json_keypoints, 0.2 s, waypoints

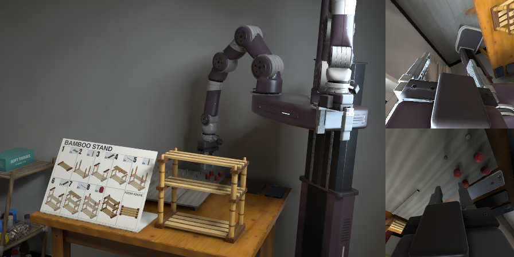R 165 -462 101, 1 2 -100, -96 -28 -1, 41. L 193 353 427, 1 1 -100, 1 -100 -1, 94. Base. Camera 1201 1410 695, -44 -87 -19, -89 44 5
{"right": {"points": [164.3, -464.3, 220.5, 194.6, -453.1, 101.0, 136.1, -470.4, 100.1]}, "left": {"points": [192.0, 352.1, 546.5, 193.3, 295.7, 426.2, 192.4, 409.7, 426.8]}, "base": [0.0, 0.0, 0.000]}

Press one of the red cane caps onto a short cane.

{"right": {"points": [147.1, -490.9, 203.0, 177.2, -480.8, 83.3, 118.6, -497.6, 82.7]}, "left": {"points": [193.4, 352.9, 546.4, 193.3, 295.8, 426.5, 193.3, 409.8, 426.4]}, "base": [0.4, -0.1, 0.000]}
